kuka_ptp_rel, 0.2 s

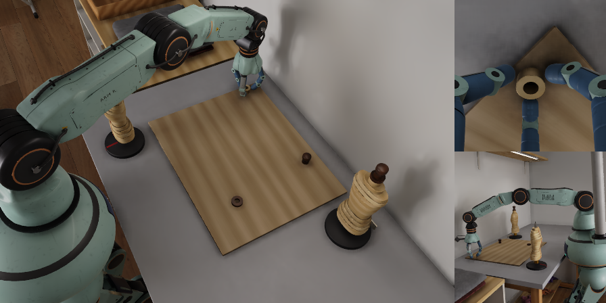R joints -5 73 38 -1 63 96, 689 65 26, 1 0 -100, -1 -100 0, 35, tips 0 -25 146, 22 12 147, -22 13 146. Torso joints 311. Base. Camera -44 -592 961, 43 43 -80, 73 -68 2

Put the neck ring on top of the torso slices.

GRIP(26.2)
SET_thumb({thumb_x 0.0, thumb_y 4.4, thumb_z -0.2})
SET_index({index_x -4.3, index_y -2.1, index_z -0.1})
SET_middle({middle_x 4.3, middle_y -2.2, middle_z -0.1})
